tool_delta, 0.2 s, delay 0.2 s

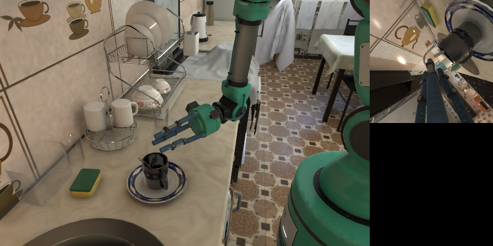R -73 451 615, -80 8 -59, 6 100 5, 35. Camera 607, 0 53 85, 100 0 0

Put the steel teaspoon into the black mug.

R500465442472499500536
